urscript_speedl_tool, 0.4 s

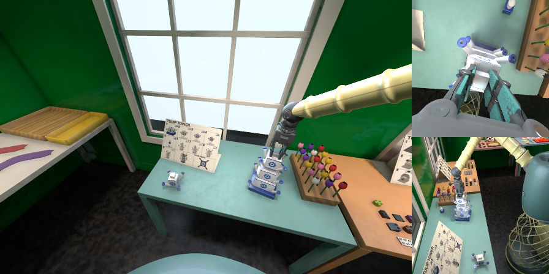R 358 512 529, -1 100 1, 90 1 -45, 28. Base. Camera 794, 0 61 79, 100 0 0

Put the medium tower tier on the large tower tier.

speedl(in_tool([0.001, 0.000, 0.021, 0.00, 0.00, 0.00]), a=5)
rq_move(219)
set_base([0.000, 0.000, 0.000])
